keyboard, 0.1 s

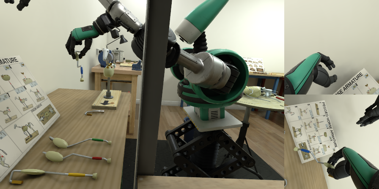R -265 58 758, -36 86 36, -85 -14 -51, 7, tips 14 35 124, 24 57 126, 6 58 125, -10 43 56, -22 42 51. L -403 -102 615, -47 87 15, 86 49 -10, 22, tips 15 -28 124, 24 -65 125, 7 -65 125, -10 -40 66, -22 -39 59. Base. Camera 1190, 2 26 96, 100 -7 0

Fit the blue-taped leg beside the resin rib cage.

R> x7 B -12 -15 0.0
